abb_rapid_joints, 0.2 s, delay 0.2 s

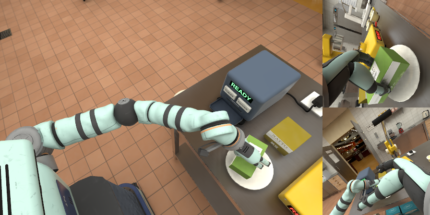R joints 18 82 62 135 119 -78 133, 382 -261 322, 39 90 -20, 92 -40 0, 81, tips 13 -10 103, 18 89 104, 3 90 105. L joints 100 14 -46 59 -139 73 140, 655 -148 72, 39 -1 -92, -27 96 -13, 57, tips 13 -5 105, 18 -75 105, 3 -75 105. Torso joints 143. Camera 389 -148 647, 21 46 -86, 83 -54 -8
T_ROB_R: MoveAbsJ [17.8,81.8,61.7,135.1,119.1,-78.0,132.8], vmax, fine, tool0;
T_ROB_R: g_MoveTo 80.6;
T_ROB_R: Set_thumb [12.6,-10.3,103.3];
T_ROB_R: Set_index [17.8,89.0,104.3];
T_ROB_R: Set_middle [3.4,89.6,105.3];
T_ROB_L: MoveAbsJ [100.1,13.8,-45.5,59.0,-138.7,72.7,139.8], vmax, fine, tool0;
T_ROB_L: g_MoveTo 57.4;
T_ROB_L: Set_thumb [13.1,-5.4,104.7];
T_ROB_L: Set_index [17.8,-75.4,105.3];
T_ROB_L: Set_middle [3.3,-75.5,105.0];
Set_torso [143.2];

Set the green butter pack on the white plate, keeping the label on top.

T_ROB_R: MoveAbsJ [17.9,82.0,61.8,135.1,119.2,-78.0,132.9], vmax, fine, tool0;
T_ROB_L: MoveAbsJ [104.6,9.1,-47.6,48.3,-131.4,67.4,134.9], vmax, fine, tool0;
T_ROB_L: g_MoveTo 42.6;
T_ROB_L: Set_thumb [13.4,-21.1,103.6];
T_ROB_L: Set_index [17.6,-67.8,105.5];
T_ROB_L: Set_middle [3.4,-68.5,104.3];
